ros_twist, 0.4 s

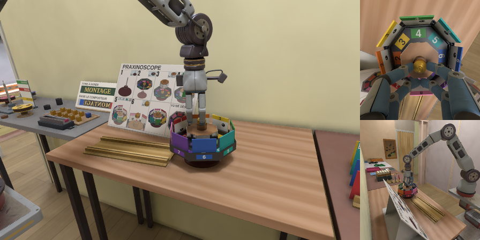R 771 -283 138, 0 -1 -100, -88 -47 0, 22, tips 18 -19 147, 18 19 146, -18 7 143, -18 -7 143. Base. Camera 228 -565 380, 79 49 -37, 51 -86 -5

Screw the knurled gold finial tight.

twist: {linear: {x: 0.010, y: 0.003, z: 0.000}, angular: {x: 0.00, y: -0.01, z: -0.68}}
gripper: {position: 0.026}
thumb: {thumb_x: 0.000, thumb_y: -0.027, thumb_z: 0.008}
index: {index_x: 0.000, index_y: 0.032, index_z: 0.010}
middle: {middle_x: 0.000, middle_y: 0.017, middle_z: 0.005}
ring: {ring_x: 0.000, ring_y: -0.017, ring_z: 0.005}
cmd_vel: {linear: {x: 0.000, y: 0.000}, angular: {z: 0.000}}
